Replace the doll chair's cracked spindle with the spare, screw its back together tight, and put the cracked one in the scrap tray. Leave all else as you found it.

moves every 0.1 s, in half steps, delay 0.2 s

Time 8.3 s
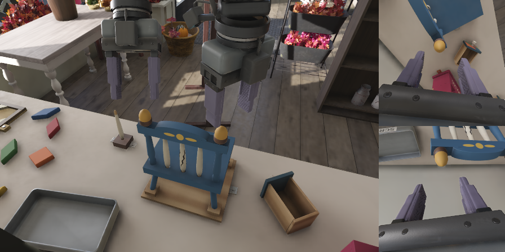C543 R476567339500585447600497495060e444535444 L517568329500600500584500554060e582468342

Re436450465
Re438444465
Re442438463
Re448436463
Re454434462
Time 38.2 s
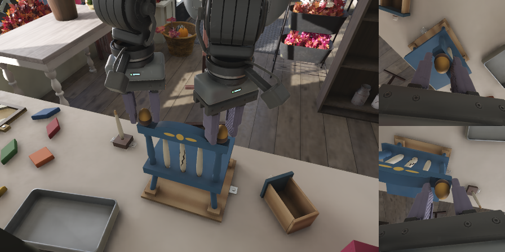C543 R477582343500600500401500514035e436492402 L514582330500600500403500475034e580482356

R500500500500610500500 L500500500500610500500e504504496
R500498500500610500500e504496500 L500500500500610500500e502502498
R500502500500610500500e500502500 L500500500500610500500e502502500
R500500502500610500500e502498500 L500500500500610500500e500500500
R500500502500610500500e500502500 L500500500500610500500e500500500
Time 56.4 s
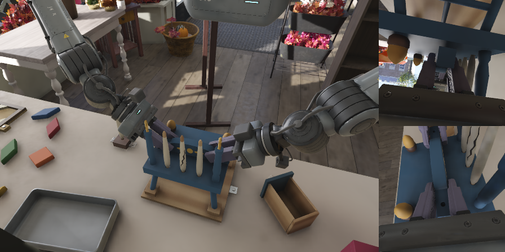C543 R489614353577557473467500406024e400532427 L512612345422557527467500406024e628533349

hold
hold
hold
hold
hold
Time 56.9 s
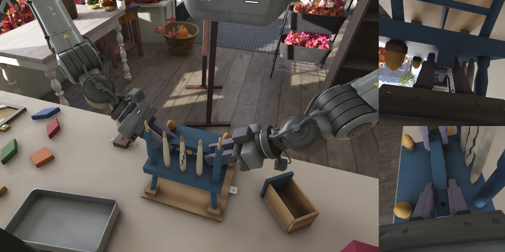C543 R489614353577557473467500406038e400533428 L512614345422557527467499406038e627534349

hold
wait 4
R498502504
hold
hold
R500500502
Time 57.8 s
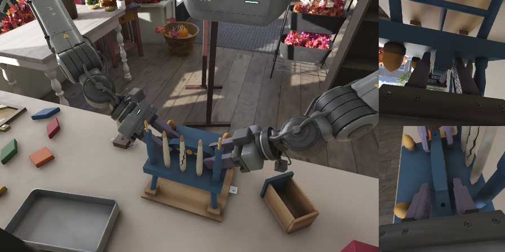C543 R489614353577557473467500406040e400533428 L512614345422557527467500406040e627534349

hold
R498492504 L500510508
R494480504
R490462507500504502485 L500508508
R486442509502510504500 L500504508
R490438509504518504500 L502502508500500500500
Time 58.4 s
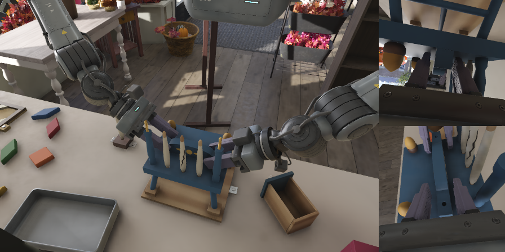C543 R488609354577558472466499406040e399530430 L512614345422557527467500406040e627534349

R498444508506526504500 L502496506
R508456506510532503500e493472520 L504492502
R514466501512534501500 L506488498e506490502
R518476499512536501500 L506486498498498500500e506486502
R518484499512536499500 L508484500
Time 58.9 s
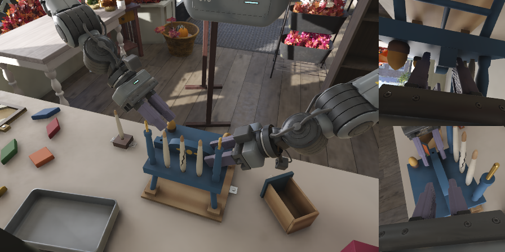C543 R488596356566563458443505418025e396523437 L513613345422557527467500406040e629533350

R518490497510534499500 L510484497
R518498495510536499500 L510484497
R518498493508536502500 L510480495
R516502491506536502500 L512480495
R513504489504536504500 L514480495
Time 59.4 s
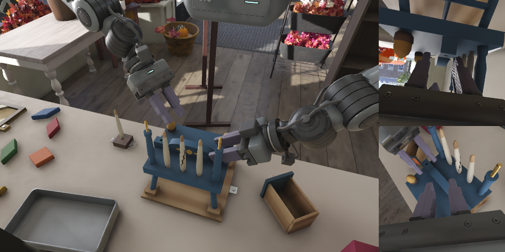C543 R493593355549568445419512442025e399520431 L515608345422557526468499405040e632530351

R513508487504536504500 L514480495
R511508485502538504500 L512482495
R509510483500538506500e558474427 L510484495
R507512484500536506500 L510486495
R507512482498538506500 L510488495502502500500
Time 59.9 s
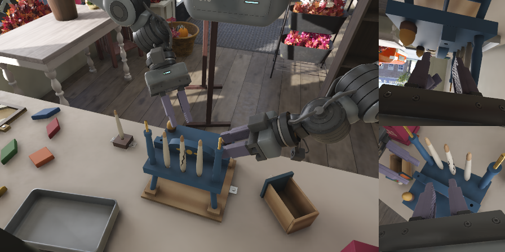C543 R496595351525570434404510474025e410516415 L518603343422557526468499405040e636528353

R505512482496538506500 L508490496
R503514480494536508500 L506490496
R503514482492536508500e616490428 L504492498
R503514482492534508500e627482437 L504494498
R499512484492528506500e612482456 L504496498
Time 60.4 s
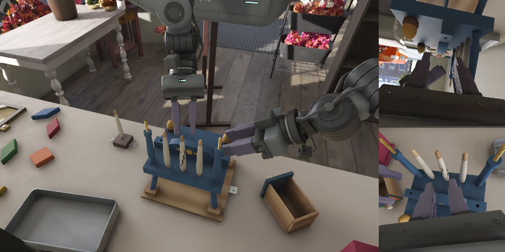C543 R498598346497568427400503507025e435513394 L520600342422557527467500406040e637526354

R497508488494520504500e583486474
R496504494498512504500e547490487 L498500500500502500500
R498502498500506502500 L500500500
hold
hold
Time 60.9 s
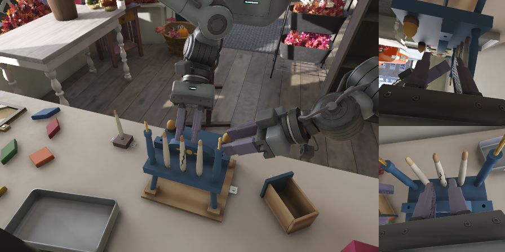C543 R497600343482564425403500523025e453510388 L521600342423557528466500406040e638526355

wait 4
R500500498
hold
hold
hold
R500504496e506494500
R498508492e506486502
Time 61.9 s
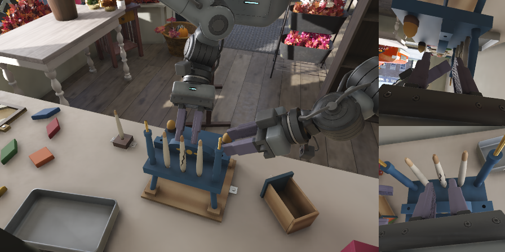C543 R498600343482564425403500523025e453510388 L521600342423557528466500406040e638526355

R495514484e508486502
R495520478e502496500
R495520472e494512498
R495522474e480526499
R495516482e482524499
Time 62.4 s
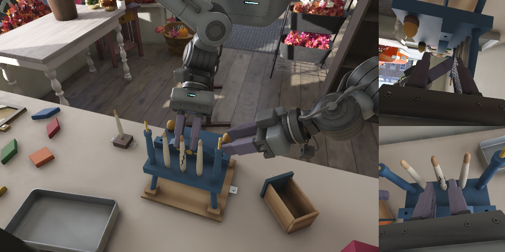C543 R497604339482564425403500523025e454509388 L521599342423557528466500406040e638526355

R497510490
R498504494
hold
R500500500
R500500502500500500475
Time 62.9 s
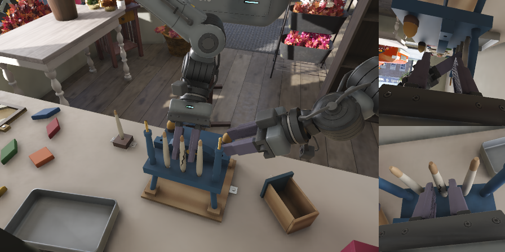C543 R496607335482564425403500523025e452512387 L521600342423557528466500406040e638526355

R500500500
hold
hold
hold
hold
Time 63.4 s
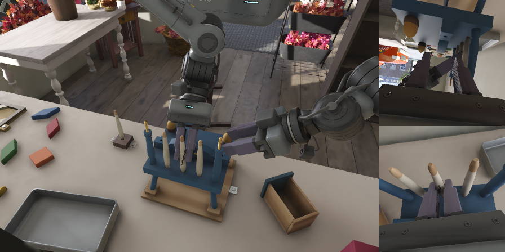C543 R496607335482564425403500523012e452512387 L521600342423557528466500406040e638526355

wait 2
R500496500
R500490500
R500480498
R500470498
R500458498
R500452496
R500458496
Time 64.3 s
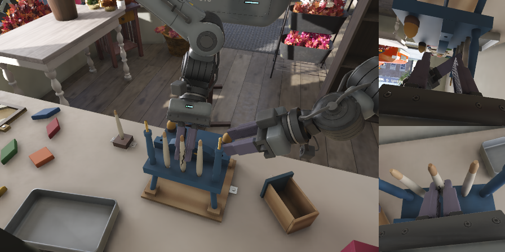C543 R496605335483566427403500523012e450511388 L521600342423557528466500406040e638526355

R500458500
hold
R500504502
R500514498
hold
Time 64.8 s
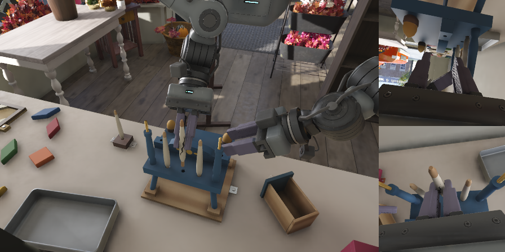C543 R496597335482564425403500523012e450506389 L521600342423557528466500406040e638526355

hold
R498494498502502496500
R498486496504506492500
R500472492509512483500
R499462490513518477500
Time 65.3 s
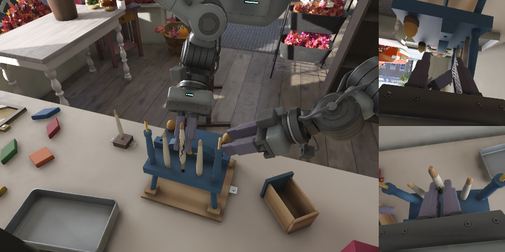C543 R495598334483565426403502524012e449506390 L521600342423557528466500406040e638526355

R493460488513522475500
R489462487513522473500e469478522
R485466487515524473500e467484522
R479470487515524475500
R471476486513526475500
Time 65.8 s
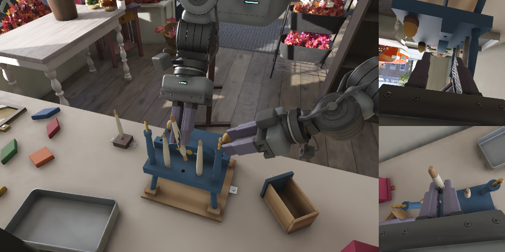C543 R494588331486576437411519543012e440502395 L521600342423557528466500406040e638526355

R467482486511526475500
R461492488511528477500
R455498488511528477500
R451504489511528477500
R445510487511530479500
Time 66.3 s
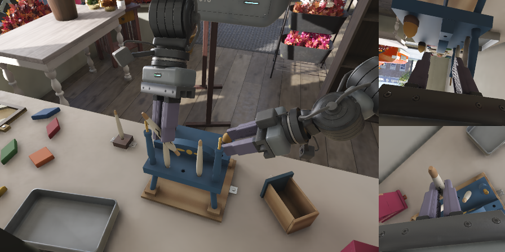C543 R485583328490586450431531566012e431504400 L521600342423557528466500406040e638526355

R441516487509530479500
R439522489507530478500
R437528489507530478500
R437534489507530480500
R437538489507530480500e471524520
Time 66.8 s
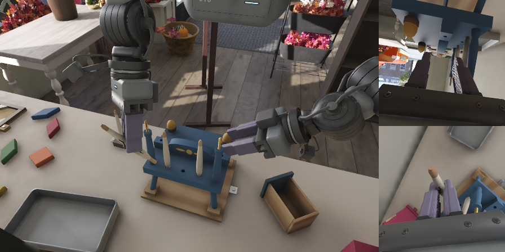C543 R469587325496591459460536584012e421511405 L521600342423557528466500406040e638526355

R437542491507530478500e471530520
R437544489505530478500e473534519
R439546491505530478500e475536519
R441548491505530478500
R443550491505530478500
